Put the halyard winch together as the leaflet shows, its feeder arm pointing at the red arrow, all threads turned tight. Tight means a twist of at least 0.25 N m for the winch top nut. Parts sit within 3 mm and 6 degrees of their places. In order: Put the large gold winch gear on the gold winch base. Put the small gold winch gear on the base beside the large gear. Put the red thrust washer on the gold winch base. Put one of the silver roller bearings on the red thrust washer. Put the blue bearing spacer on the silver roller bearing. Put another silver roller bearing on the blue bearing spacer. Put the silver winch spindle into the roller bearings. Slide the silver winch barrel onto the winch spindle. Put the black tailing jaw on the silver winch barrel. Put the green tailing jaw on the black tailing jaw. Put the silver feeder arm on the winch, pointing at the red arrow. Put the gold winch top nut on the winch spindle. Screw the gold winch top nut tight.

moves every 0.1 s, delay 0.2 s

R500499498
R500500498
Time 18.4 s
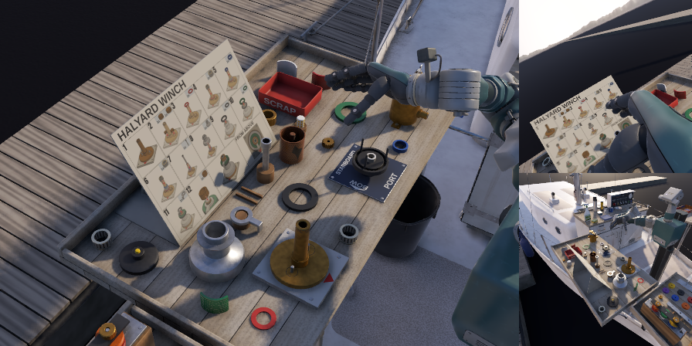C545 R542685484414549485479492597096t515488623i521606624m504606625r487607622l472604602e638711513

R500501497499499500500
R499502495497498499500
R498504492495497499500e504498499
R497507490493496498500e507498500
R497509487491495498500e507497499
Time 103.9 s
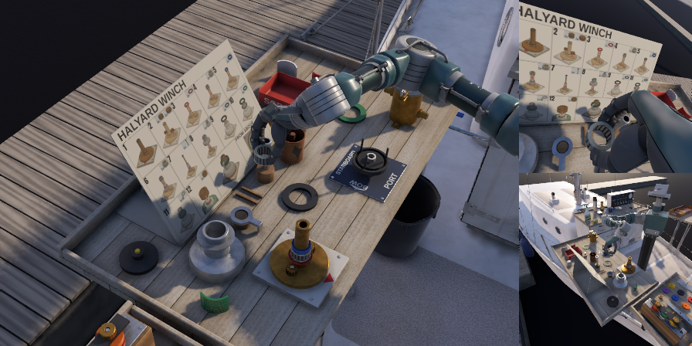C545 R508722482477597488448499586036t516521624i524572626m506570625r490543556l478542551e587696526

R523506459500483500500e498501498
R523505459500483500500e496502496
R522504460500483500500e495502495
R519503465499485500500
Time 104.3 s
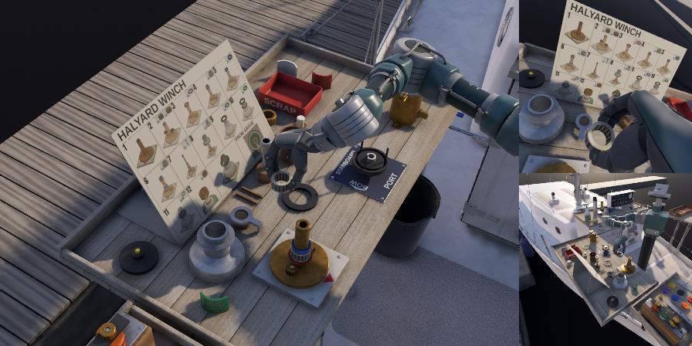C545 R517726464481597483429498570036t516520624i524572626m506570625r490543556l478542551e585697525

R515505471499488500500
R510507482500492500500
R506508490500495500500
R503505496
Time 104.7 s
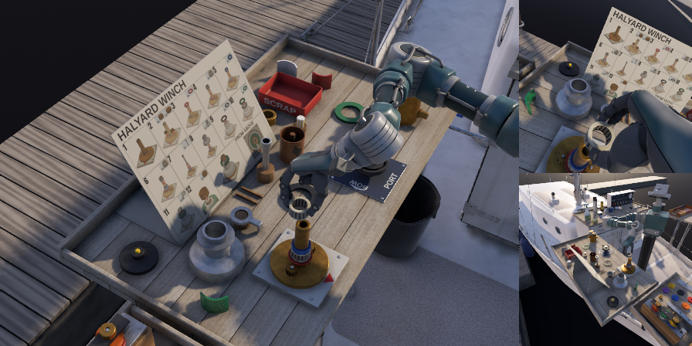C545 R524728450484597479416498554036t516520624i524572626m506570625r490543556l478542551e583698523

hold
R501500499
Rt500518496
hold
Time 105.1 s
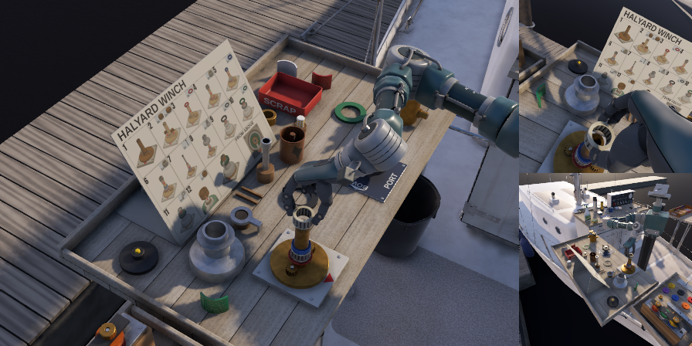C545 R525730449485597479414498552036t516520624i524572626m506570625r490543556l478542551e583699523

R501502499
R501505500
R501507500
R501506499
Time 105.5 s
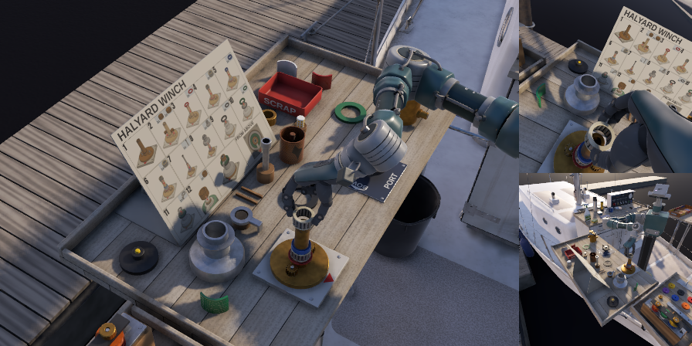C545 R525731449485597478414498552036t515521624i524571626m506570625r490543556l478542551e583700523

R501506499
R501507499
R501509499
R501511499
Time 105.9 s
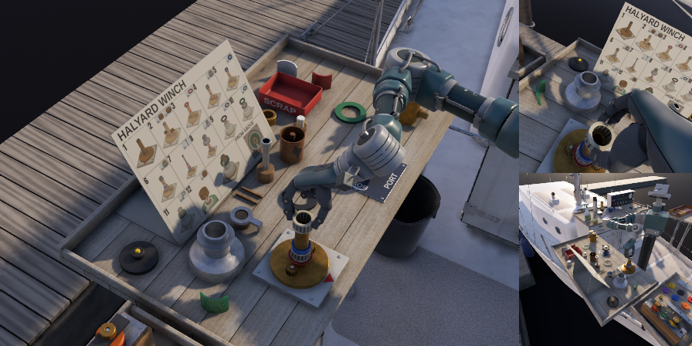C545 R525734449485597478414498552036t515521624i524571626m506570625r490543556l478542551e584701523

R501514499
R501515499
R501518499e502506502
R501520500
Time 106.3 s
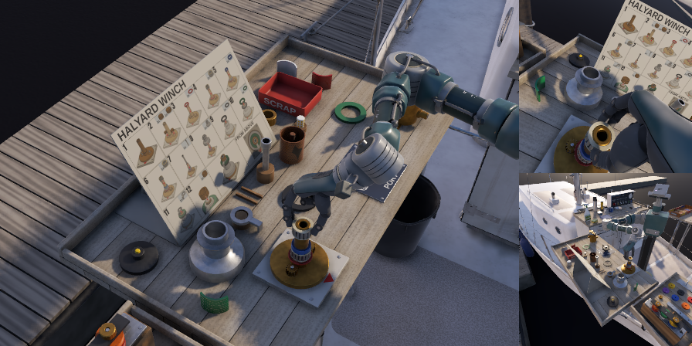C545 R525740449485597478414498552036t515521624i524571626m506570625r490543556l478542551e584704524

R501515499
R501510499t503518496
R501506499
R501503499
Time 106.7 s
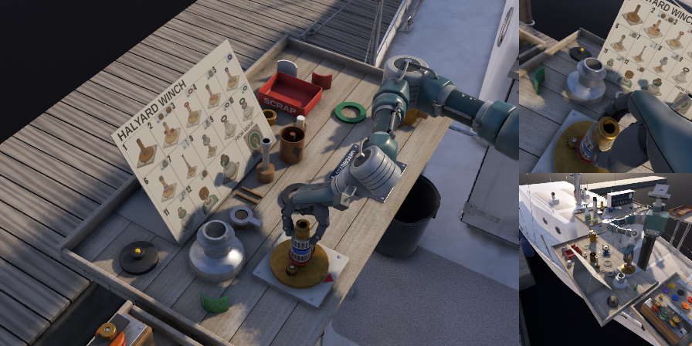C545 R525747449485597479414498552036t515521624i524571626m506570625r490543556l478542551e584707524

hold
hold
R501500499500499500500t501509499i499495499m500496499
Rt499500500i500499500m500499500
R501499499t500499500i500501500m500501500
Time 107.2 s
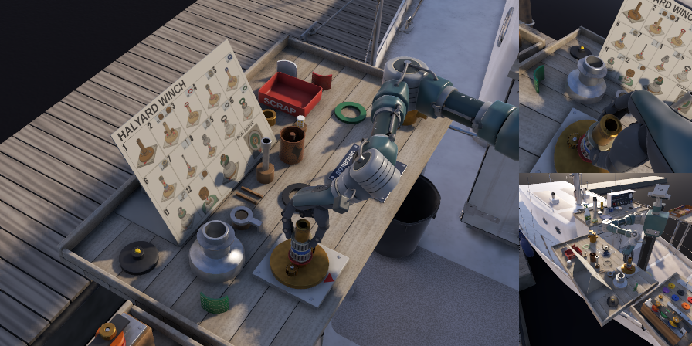C545 R525748449485597479414498552036t516520624i524571626m506570625r490543556l478542551e585707524

R501498499t500499500i500502500m500502500
R502495501500501500500t500499500i500503500m500503500
R503492505t500498500i500503500m500503500
R503487511498502501500t500493500i500508500m500509500r500499504l501499503
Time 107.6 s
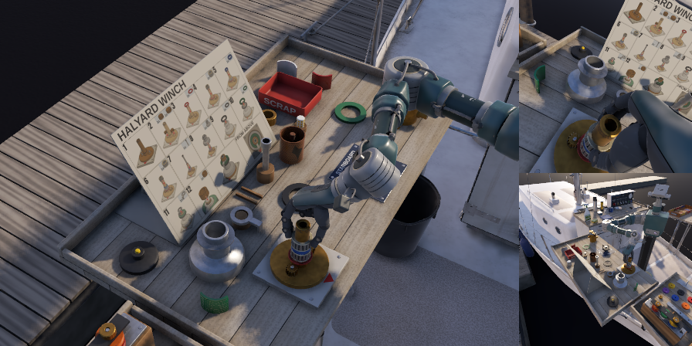C545 R525747450485597478414499552040t516518625i524574626m506572625r490543556l478542551e585707524

R503484518496503502500i500506500l500499503
R500480526495503504500t499497500m500505500r500498507l501498506
R496476531494504505500l500499503e529492524
R496476529494504504500i499500500r500501503l500500503e528491522
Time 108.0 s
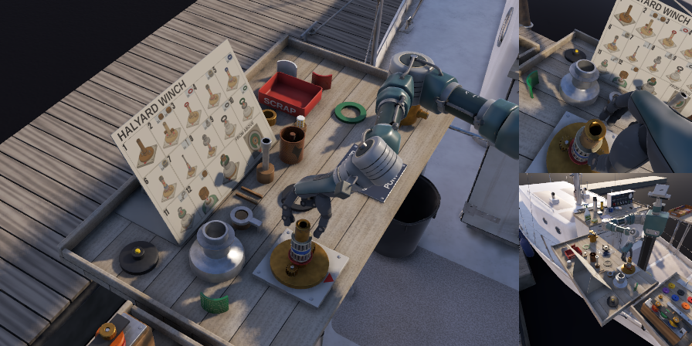C545 R526742456482595475416499554053t516512625i524580626m506580626r490542559l478541554e592705531

R497479524494503504500r500500502l500500502
R498485517496502503500r500500502
R498489511498501502500r500499502
R499494504l501500501
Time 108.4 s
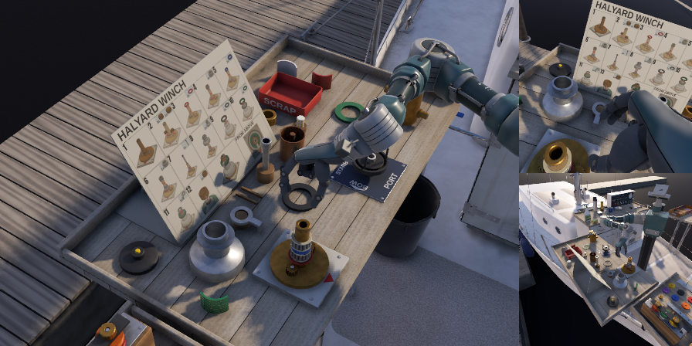C545 R524732468475591468419498559053t515512625i523581626m506581626r490541564l478540558e602703538

hold
Rr500500501
Rl500499501
hold
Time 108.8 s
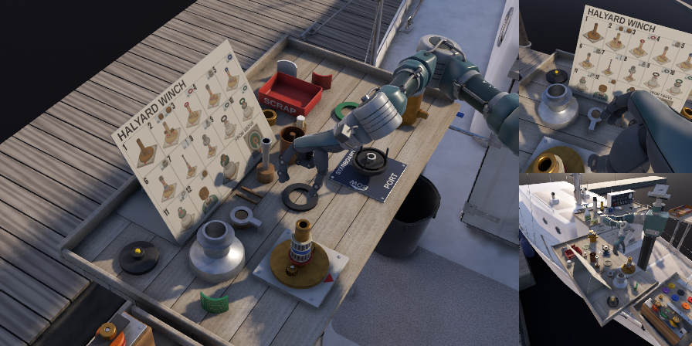C545 R523730470474591467419498559053t515512625i523581626m506581626r490540566l478539559e603702539

Rt500498500i499504500m499495498
Rt500490501i497512501m499479488
Rt500481500i495518500m499466469
Rt500479498i494517498m500470460
Rt500485497i494513497m501484467
Ri497507498
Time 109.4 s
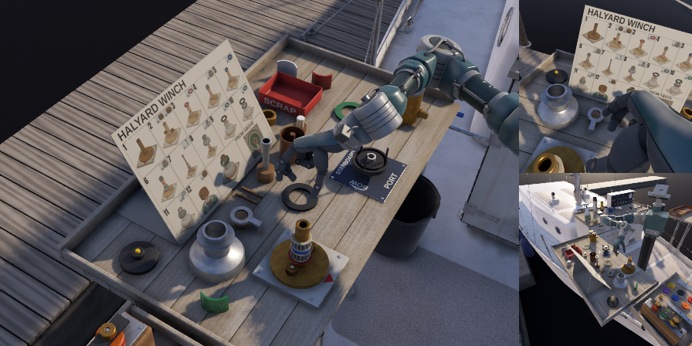C545 R523730470474591467419498559061t515498626i520596626m505552604r490540566l478539560e603702539

Rm501498493
Rm500500495
Rm500501496
Rm500501497
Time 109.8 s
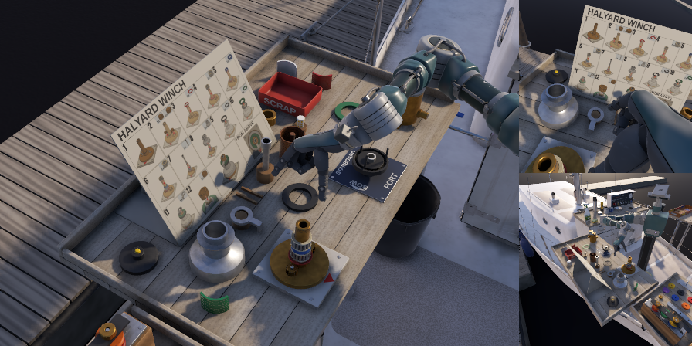C545 R524730470474591467419498559071t515488623i515605624m506542578r490540566l478539560e603702538

hold
R501500502499501501500t500510502i499490502
R499501507497502502500t500516502i499485502
R497502515496502503500t500516501i500485501
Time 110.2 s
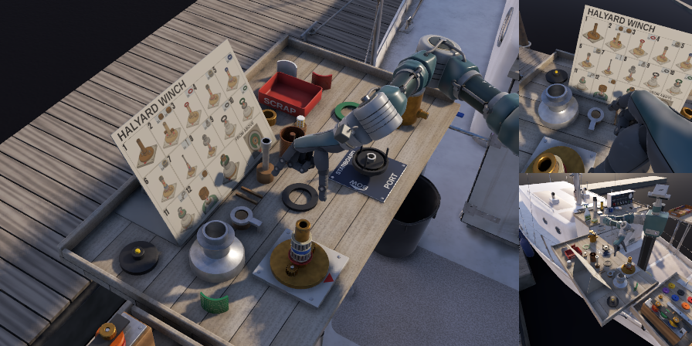C545 R523730471473590467420498559069t515489623i515603624m506543575r490540566l478539560e604703539

R495503525494503505500t500511500i500489500
R493505534491505507500t500510500i500490500
R491507541489507509500t500513500i500489500
R489507545489507510500t500512500i500490500e541500514
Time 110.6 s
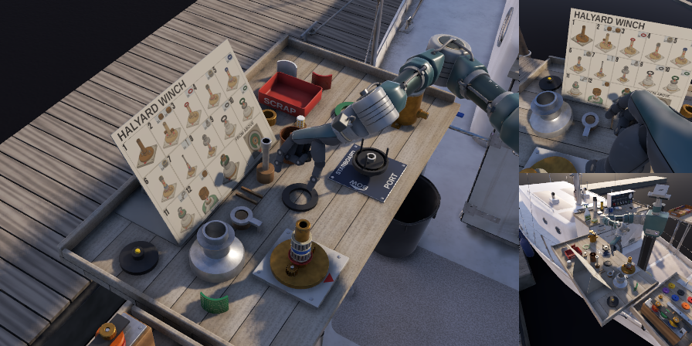C545 R521732481465585460423498563042t515507625i515585626m506543575r490540566l478539560e614705544

R488507547489507510500t500504500i500498500m500500499r500500499
R489507547490507510500t500498500i500498500m500500499r501500500
R489506546491508510500t500502500i500498500m500501500r501500500
R489504542492507509500t501504499i501492499m500500499r500500499
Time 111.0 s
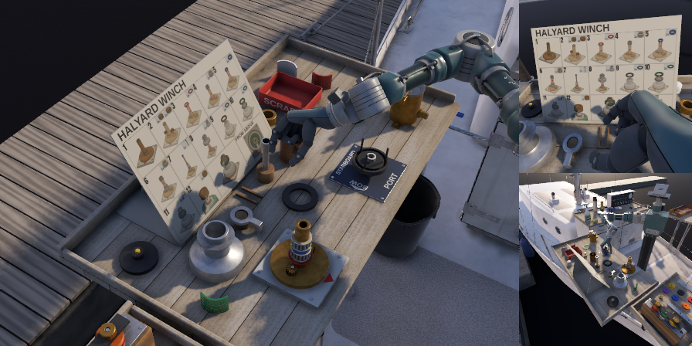C545 R515735501449571452430498571030t515516625i515578626m506543574r490540566l478539560e630705548

R491504536493506508500t500501500i500498500m500500501r499500500
R493505526495505506500t500501500
R495507513497503504500m500500501
R497507503
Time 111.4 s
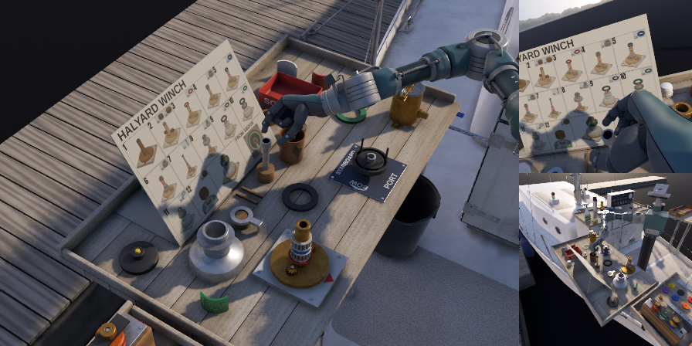C545 R510737518436558450437498578026t515518624i515574626m506543574r490540566l478539560e636705549

R499504499500501501500
hold
hold
hold
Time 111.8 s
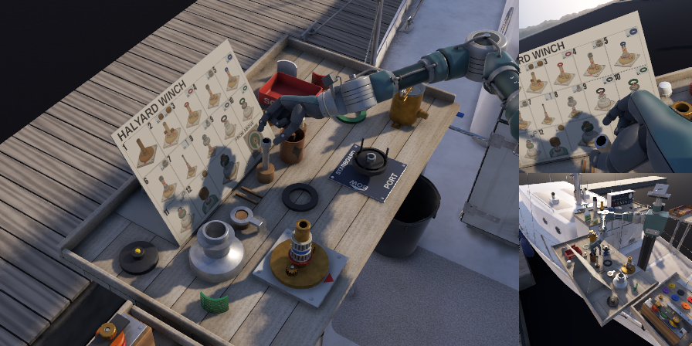C545 R510738519435557450438498578026t515518624i515575626m506543574r490540566l478539560e635705549

R499505497t500506500i500494500
R497511496
R498513497i500493500
R500510498499500500500t500505500i500493500
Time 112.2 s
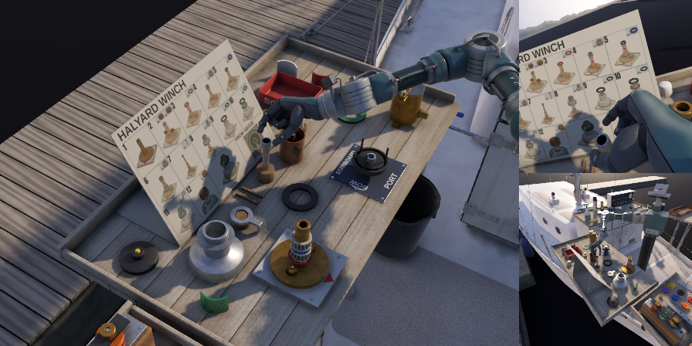C545 R509741518435557450438498578020t515523625i515570626m506543574r490540566l478539560e634706548

R501505498t500504500i500493500
R501502499t500504500i501493500
R501500499t500505500
Rt500506499i501492498m500500499
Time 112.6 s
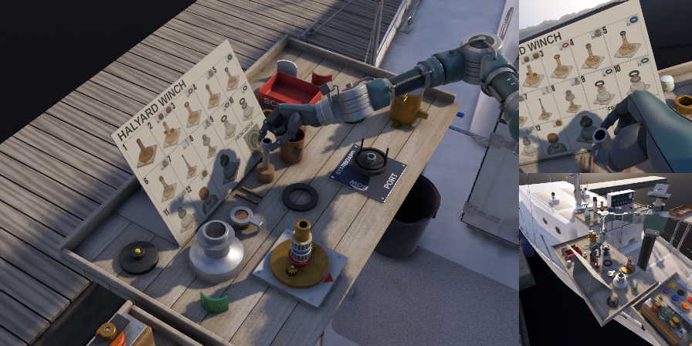C545 R508744518435557450438498578012t515526625i515564626m506543574r490540566l478539560e633707548

Rt501513496i502487495m500500497r500500497l501501498
R501500499t501518494i503481493
Rm500500497l501501497
Rt501519495i502482494m500500497r500500497l501500497
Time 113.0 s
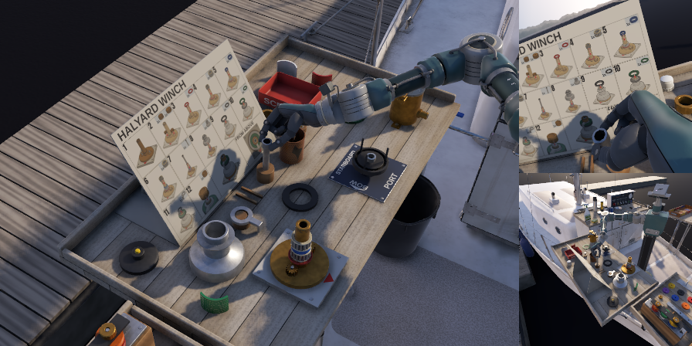C545 R508744518435557450438498578010t516528624i516562626m506544572r490540564l479540558e633707548

Rt501518495m500500497
R501497499t501515496i502484495m500500497r500500497l500500498
R501491499t501510498i502489497m500500497r500501497l500500498
R501483498t501508498i501491497m500500497l500500498
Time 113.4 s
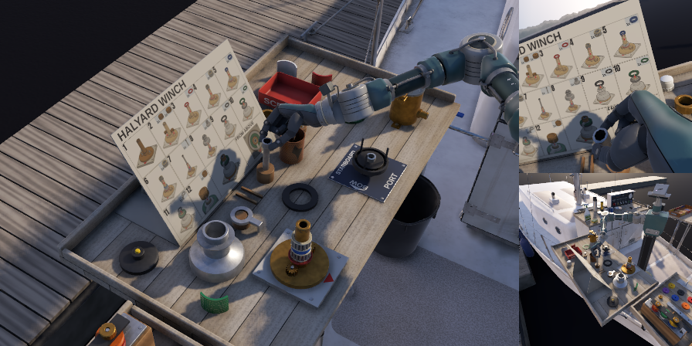C545 R508744518435557450438498578010t515528624i515562626m507544569r490540561l479540555e633707548

R501474498t501510498i501489497m500500497r500501497l500501498
R502469497500499500500t502513497i502487496m500500497l500501498
R504471491501496500500t502515496i502486495r500501498
R506475483500493500500t503516496i503484495m500501498l500501499
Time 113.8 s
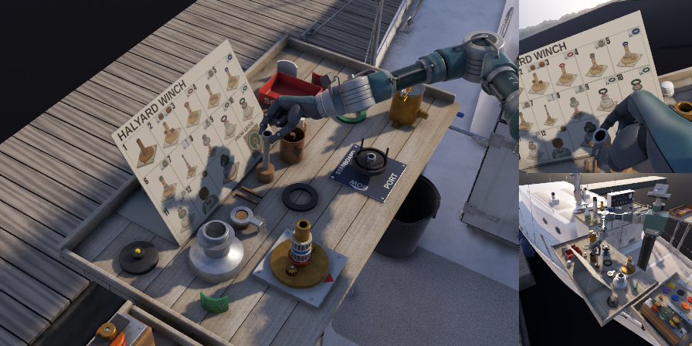C545 R509735518435557449438499578011t515527625i515562626m507544565r490541558l478541552e634705548

R509478470500490500500t503518495i503483494r500501499l500501499
R511479459500488501500t503519495i503482494r500501499
R513479452500486501500
R513481451500486500500
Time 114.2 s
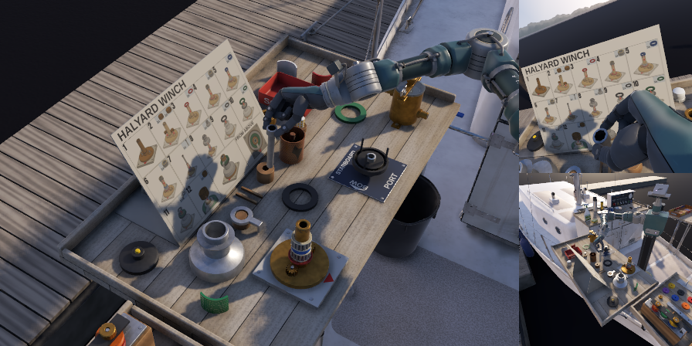C545 R512725506442557441428498569011t515528625i516562626m507545563r490542556l478542551e634704549

R513481451500486500500e489496499
R513480451500486500500e487495498
R513479451500486500500
R513479451500485500500
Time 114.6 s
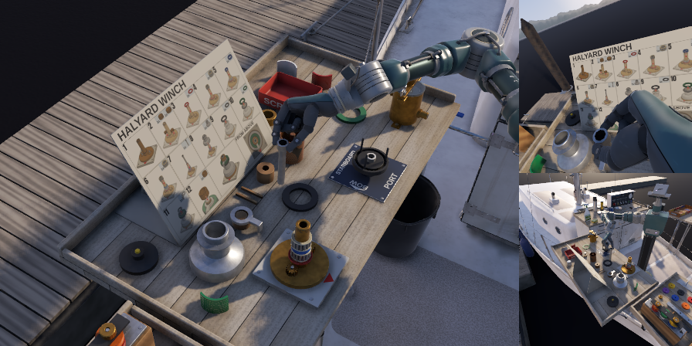C545 R517717484456557431415498552010t515528625i515562626m507545563r490543556l478542551e629703548

R512478451500486500500
R512479452500486500500
R512482456500487500500
R510486462500489500500
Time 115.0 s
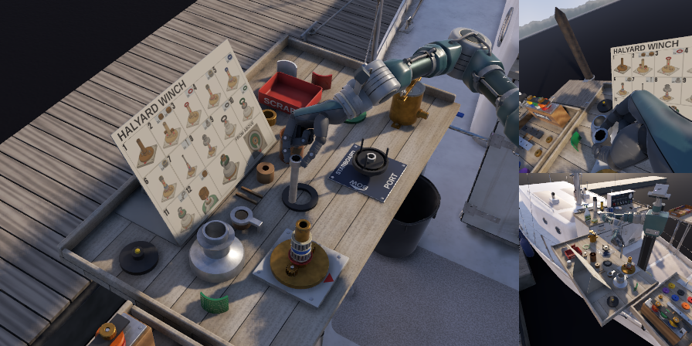C545 R522708463472558423406498533010t515528625i515562626m507545563r490543556l478542551e619702545

R507493472500492500500e486496496
R505500483499495500500
R503501492
R502500497500499501500
